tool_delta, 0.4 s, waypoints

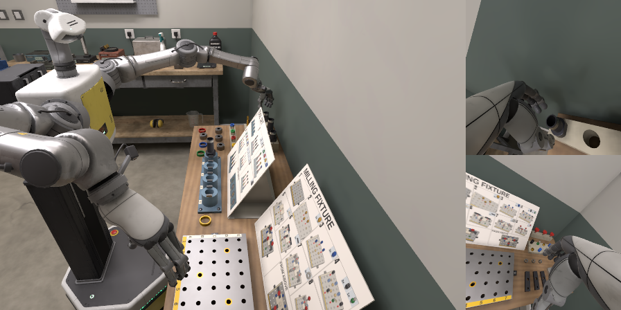R -143 441 323, 0 100 0, 86 0 -51, 104, tips 9 -10 133, 25 112 135, 7 113 135, -11 113 131. L 185 592 1399, 4 100 6, -69 7 -72, 52, tips 13 -17 134, 25 -85 135, 6 -85 135, -11 -85 131. Base. Camera 735, 0 55 84, 100 0 0

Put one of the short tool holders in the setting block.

R499500500500500499500 L500487513501501500501t500500500i500500500m500500500r500500500 B499500500
